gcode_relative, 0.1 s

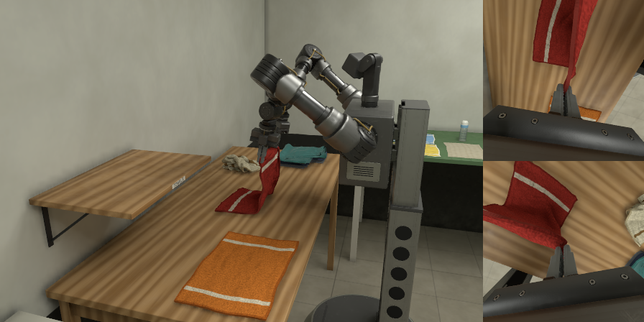R 456 -114 249, 20 0 -98, 65 -75 13, 4. L 451 125 250, 20 0 -98, -98 -2 -20, 3. Base. Camera -24 1668 765, 32 -89 -31, -94 -34 -2

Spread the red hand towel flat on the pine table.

T1 G91 G1 X-7.1 Y-0.7 Z-6.3 A0.0 B1.1 C0.2 S2.5
T2 G91 G1 X-7.3 Y-0.4 Z-6.4 A0.0 B1.0 C0.1 S5.2
